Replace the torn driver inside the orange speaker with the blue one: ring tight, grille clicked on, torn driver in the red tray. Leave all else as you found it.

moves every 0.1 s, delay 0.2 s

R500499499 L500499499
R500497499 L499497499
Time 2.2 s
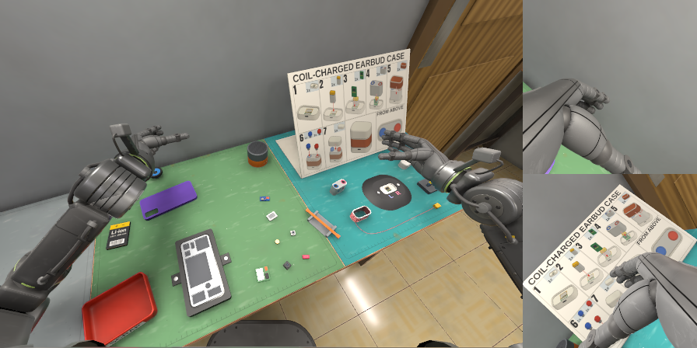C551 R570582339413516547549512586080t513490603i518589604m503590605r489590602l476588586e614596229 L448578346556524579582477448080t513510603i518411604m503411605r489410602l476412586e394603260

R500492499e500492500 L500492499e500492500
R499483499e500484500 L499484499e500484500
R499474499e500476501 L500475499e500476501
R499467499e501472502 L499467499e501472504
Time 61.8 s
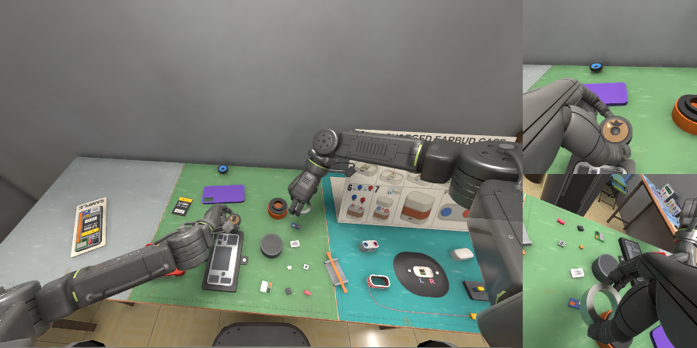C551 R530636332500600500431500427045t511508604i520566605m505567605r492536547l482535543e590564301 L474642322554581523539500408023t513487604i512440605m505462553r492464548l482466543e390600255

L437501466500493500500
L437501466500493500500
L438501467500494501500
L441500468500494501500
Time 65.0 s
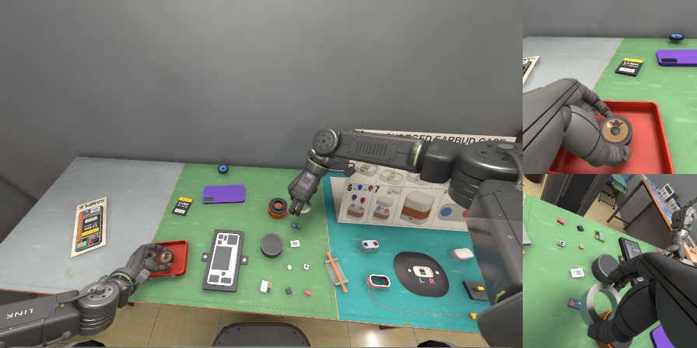C551 R530636332501600500431500427045t511508604i520566605m505567605r492536547l482535543e590564301 L432654302549582529552500414027t512489604i512437605m505462553r492464547l482466543e372572239

Lt500505500i500493500m500501503r500501503l500500502
Lt500502500m500500505l500501503
Lt501500500m500500505r500502506l501502503
Lt500498500m500500505r500500503l501501504
L500494499m500501504r500499503
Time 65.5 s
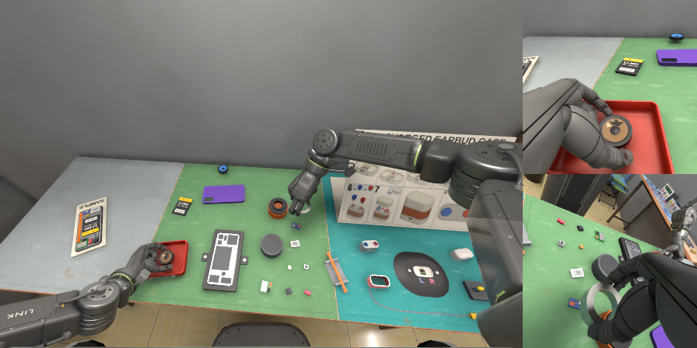C551 R530636332501600500431500427045t511508604i520566605m505567605r492536547l482535543e590564301 L432654302549582529552500414033t512492604i512431605m505463557r492465550l482467546e373572239

L500486499t500499500m500501504r500500502l500500503
L501474502501499500500
L503465506501498500500
L509466518501495499500t500505500i500495500r500501501l500500501
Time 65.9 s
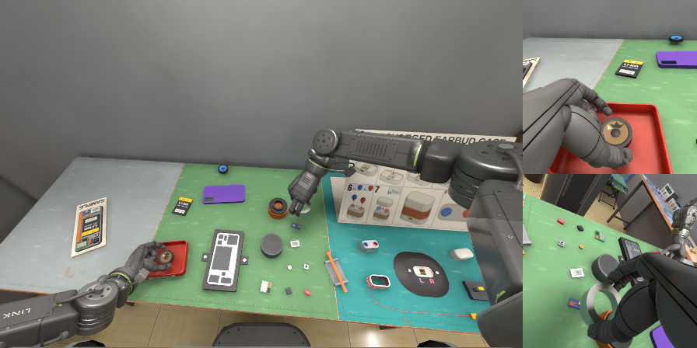C551 R530636332501600500431500427045t511508604i520566605m505567605r492536547l482535543e590564301 L432651302549582530552500414031t512491604i512431605m505464562r492465554l482467549e372569240

L515476534501491499500
L520489549502487499500
L524498557502484499500r500500501
L525502561502483499500e532569528
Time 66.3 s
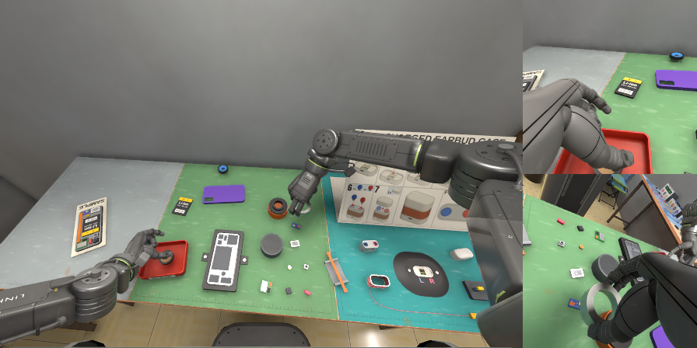C551 R530636332501600500431501427045t511508604i520566605m505567605r492536547l482535543e590564301 L435642312546581535559501419037t512495604i512426605m505464562r492466555l482467550e373572242

L526503562502483499500e539566535
L527503562502483499500e544560540
L527503562502483498500e550554543
L527503562502482498500e554546545
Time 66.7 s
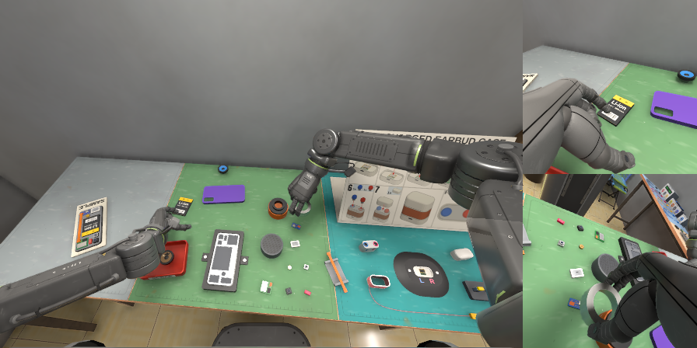C551 R530636332501600500431501427045t511508604i520566605m505567605r492536547l482535543e590564301 L443643331540580544573501431038t512496604i512426605m505464562r492466555l482467550e383593251

L527504563502482499500e558538547
L527504563502482499500e561531548
L526504563502483499500e563523549
L526503561502483499500e564515548
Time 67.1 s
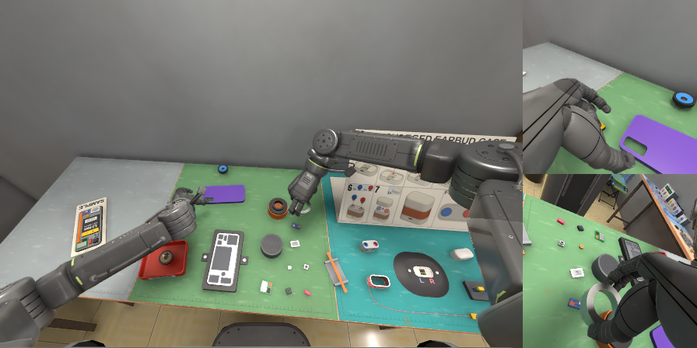C551 R530636332501600500431501427045t511508604i520566605m505567605r492536547l482535543e590564301 L451645352533579552584501446038t512496604i512426605m505464562r492466555l482467550e401606265

L524503559502484499500e563507546
L522502551502485499500e558500541
L517502540502488500500
L511501526502492500500
